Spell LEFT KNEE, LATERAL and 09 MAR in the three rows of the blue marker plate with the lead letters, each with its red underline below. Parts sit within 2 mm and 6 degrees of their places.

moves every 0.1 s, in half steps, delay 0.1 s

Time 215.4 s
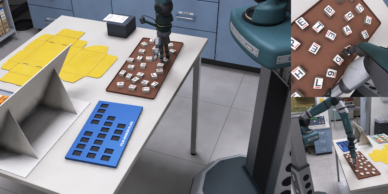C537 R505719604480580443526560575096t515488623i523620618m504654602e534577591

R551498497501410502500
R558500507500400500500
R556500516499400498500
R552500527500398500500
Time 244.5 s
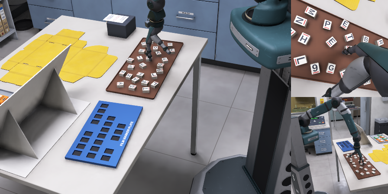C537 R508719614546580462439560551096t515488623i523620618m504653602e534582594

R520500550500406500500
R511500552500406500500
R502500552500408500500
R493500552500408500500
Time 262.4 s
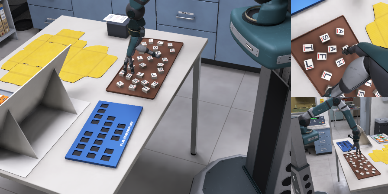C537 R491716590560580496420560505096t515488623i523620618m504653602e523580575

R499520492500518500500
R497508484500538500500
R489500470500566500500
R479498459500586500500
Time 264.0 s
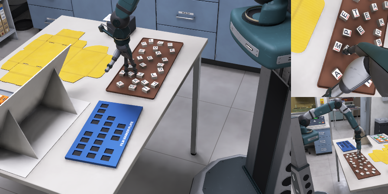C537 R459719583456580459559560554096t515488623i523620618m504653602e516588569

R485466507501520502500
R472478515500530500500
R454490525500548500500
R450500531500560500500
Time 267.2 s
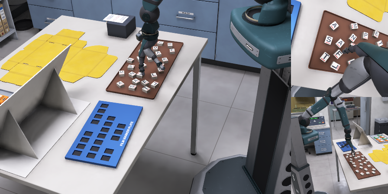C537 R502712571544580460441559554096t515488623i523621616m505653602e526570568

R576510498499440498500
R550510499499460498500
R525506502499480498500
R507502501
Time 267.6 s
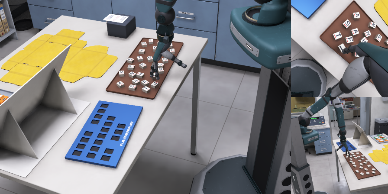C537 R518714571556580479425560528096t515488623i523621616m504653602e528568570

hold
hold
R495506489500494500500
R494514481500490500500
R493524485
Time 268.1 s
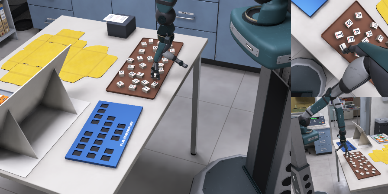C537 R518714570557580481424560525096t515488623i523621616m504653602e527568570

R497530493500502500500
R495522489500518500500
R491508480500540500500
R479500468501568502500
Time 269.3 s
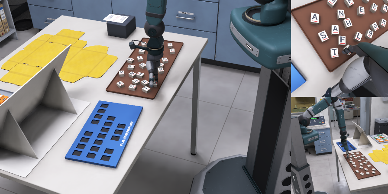C537 R495719557491580440513560579096t515488623i523621616m504653602e520574560

R450496531500594500500
R471480522501558502500
R487464510
R478466514500504500500
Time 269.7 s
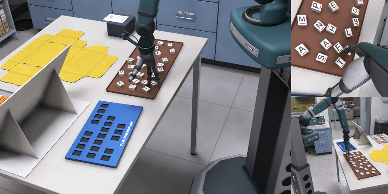C537 R484719563459580456555560558096t515488623i523621616m504653602e520575559

R454478525
R425490543
R405494556
R400498561
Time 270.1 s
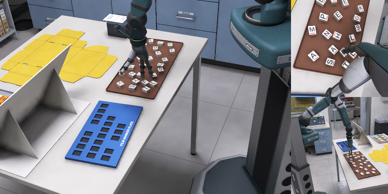C537 R474712568457580458558560555096t515488623i523621616m504653602e520574561

R404504559
R427508546501502502500
R453510532
R477506517
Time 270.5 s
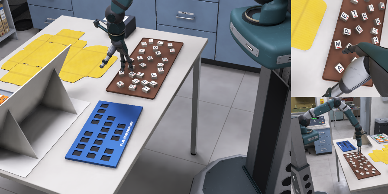C537 R454713580457580458558560555096t515488623i523621616m504653602e516585566

hold
hold
hold
R489506509500502500500
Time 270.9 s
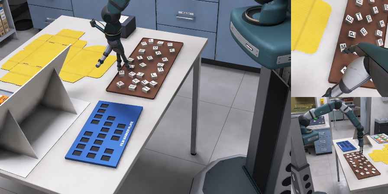C537 R451714583456580459558560555096t515488623i523621616m504653602e515588567

R479512521
R485524516500502500500
R495530504500498500500
R507520492500484500500
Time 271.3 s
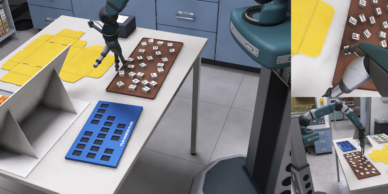C537 R448717586456580459559560554096t515488623i523621616m504653602e514593569

R517508484500464500500
R530500480501440502500
R545498478501420502500
R556498483500412500500
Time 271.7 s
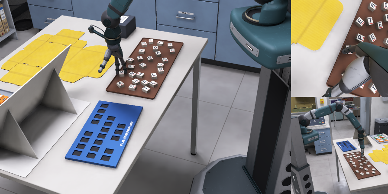C537 R452719582468580449542560568096t515488623i523621616m504653602e514593569

R559496491499416498500
R539480498500446500500
R514464502
R506466517500502500500
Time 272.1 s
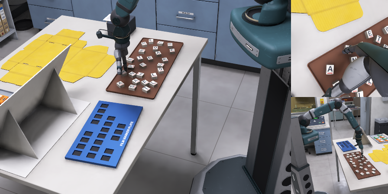C537 R464718579500580440500560580096t515488623i523621616m504653602e517586570

R509480535499510498500
R515490557499514498500
R519492575500518500500
R521498580500520500500
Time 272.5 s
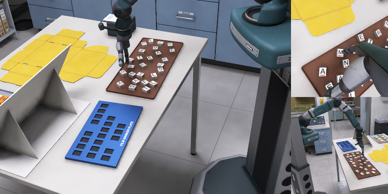C537 R466712587497580440504560580096t515488623i523621616m504653602e520583573

R521504576500520500500
R517510558500516500500
R511510539500510500500
R506506519
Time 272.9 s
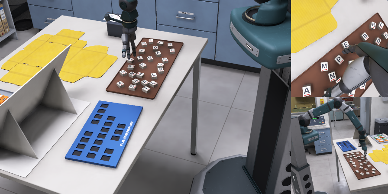C537 R470713603489580441515560578096t515488623i523621616m504653602e523585582

hold
hold
hold
R484506503
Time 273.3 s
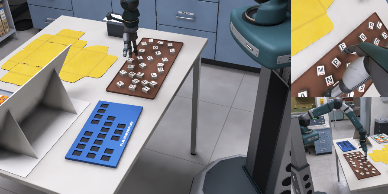C537 R471714605488580441516560578096t515488623i523621616m504653602e524586583

R474512505
R479524503
R492530501500504500500
R493520503500516500500
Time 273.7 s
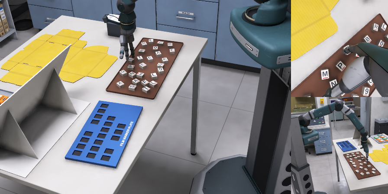C537 R467718606488580441517560578096t515488623i523621616m504653602e522590584

R484508507500534500500
R471500513500556500500
R464500523501574502500
R470500531500582500500
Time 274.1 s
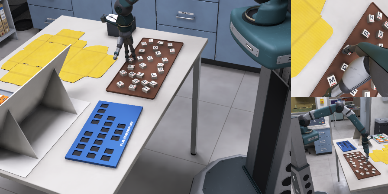C537 R462719608470580448541560569096t515488623i523621616m504653602e521594584

R479496536500578500500
R489480525500550500500
R498462505
R510458484
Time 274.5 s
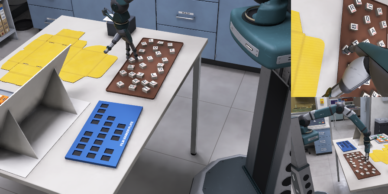C537 R457718615450580466566560545096t515488623i523621616m504653602e520596584

R520466471
R514480478
R505492491500500500500
hold
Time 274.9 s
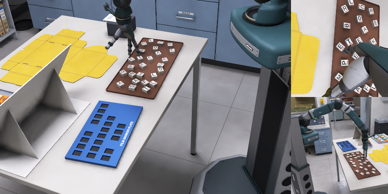C537 R460710611450580467567560544096t515488623i523621616m504653602e522587582

hold
R503504497500488500500
R506508495500476500500
R512508492500464500500
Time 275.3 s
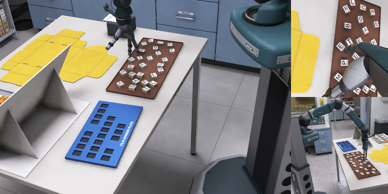C537 R460711610452580464564560548096t515488623i523621616m504653602e522587582

R516508491500458500500
R514510492500464500500
R511512495500476500500
R505508498500488500500
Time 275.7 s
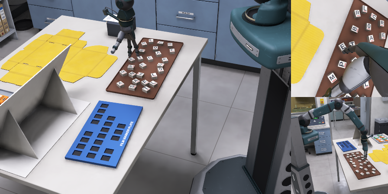C537 R464713608463580452549560563096t515488623i523621616m504653602e523587582

R502504499500496500500
hold
hold
R489504509
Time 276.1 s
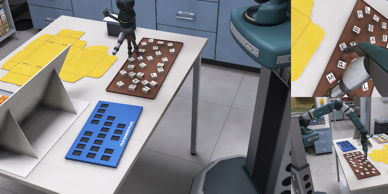C537 R464714608465580451546560565096t515488623i523621616m504653602e522588583

R479512516
R483524512
R492530506500502500500
R493520508500518500500
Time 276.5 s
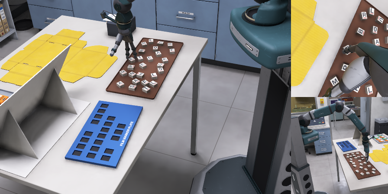C537 R461718610465580451547560565096t515488623i523621616m504653602e521593584

R487508515500538500500
R478500530501562502500
R479496540500574500500
R486480528500552500500
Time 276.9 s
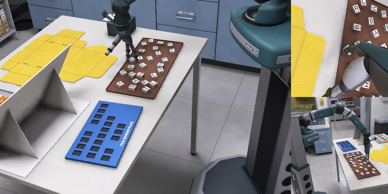C537 R457719615450580466566560545096t515488623i523621616m504653602e520597584

R497462508
R510458482
R516464468
R511480475
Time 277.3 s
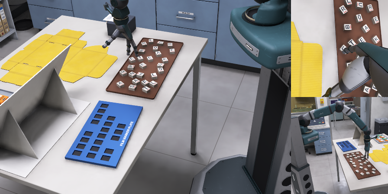C537 R457712616446580474572560534096t515488623i523621616m504653602e521593584

hold
hold
hold
hold
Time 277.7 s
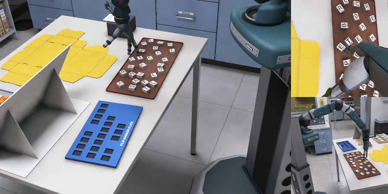C537 R458710614446580474572560535096t515488623i523621616m504653602e522589582

Ri499498501m500492508
Ri496493504m499457524
Ri494488506m500410509
Ri494487506m502405470
Rm503438452
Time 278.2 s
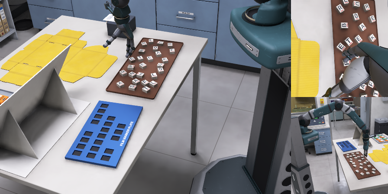C537 R458710614446580474572560535096t515488623i519615620m503605625e522589582

Rm502480465
hold
Rm500499494
R501500502t500510502i500494502m500500496
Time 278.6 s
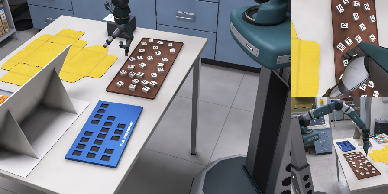C537 R458710614446580474572560535072t515488623i515606624m506544578e522589582

R510504513502494505500t500517502i500488502
R522508529507484510500t500515501i500489501
R535512548511474515500t500510500i500489500
R542518560516468517500t500508499i500490499
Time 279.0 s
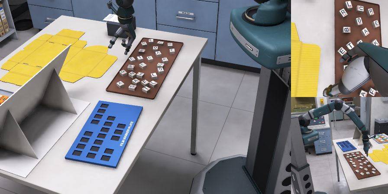C537 R461712618444578472566562542050t515504625i516594626m506544574e523588584

R548520568522464519500t500512500i500488500
R549520570525464517500t500512500i500488500
R552520571530462513500t500511500i500488500
R552520571533462509500t500502500i500495500
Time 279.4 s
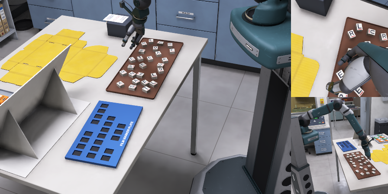C537 R471716632443576470543559568030t515516625i516579625m506544574e529587592

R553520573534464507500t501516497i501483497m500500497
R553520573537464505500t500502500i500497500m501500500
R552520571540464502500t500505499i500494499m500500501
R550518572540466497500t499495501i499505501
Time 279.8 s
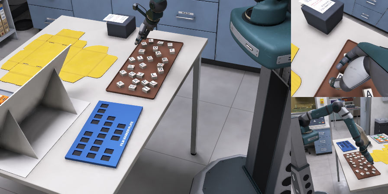C537 R482720648447581475518539590016t516525624i516568625m507544573e536590601

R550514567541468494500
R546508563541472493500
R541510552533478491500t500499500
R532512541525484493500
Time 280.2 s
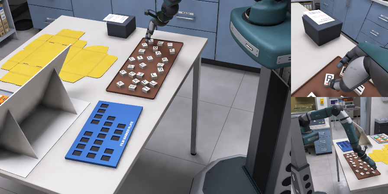C537 R493723662455589489497511599021t515522624i515572625m506544574e542595608

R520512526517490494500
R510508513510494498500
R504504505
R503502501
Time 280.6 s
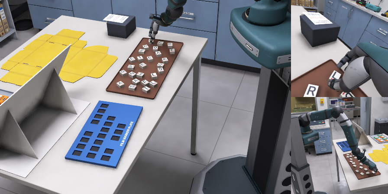C537 R496726667459591496490500600021t515522624i515572625m506544574e544599611

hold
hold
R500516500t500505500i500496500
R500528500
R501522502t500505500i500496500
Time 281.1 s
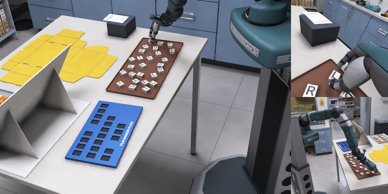C537 R496727667459591496490500600020t515523624i515571625m506544574e544600611

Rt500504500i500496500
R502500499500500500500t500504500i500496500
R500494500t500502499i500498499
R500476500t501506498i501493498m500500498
